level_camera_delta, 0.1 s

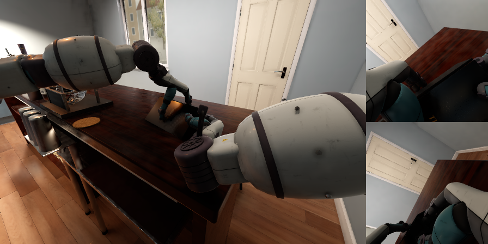R 39 209 481, -45 0 89, 86 26 43, 19, tips 22 38 153, 30 77 155, 6 77 154. L -23 232 589, 1 100 1, -75 1 -66, 119, tips 22 22 146, 30 -127 154, 6 -128 154. Camera 270, 0 43 90, 100 0 0

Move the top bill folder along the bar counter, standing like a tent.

R500500500500500500499t500500500i500500500m500500500 L500500500500500500493t500497502i500504501m500502500
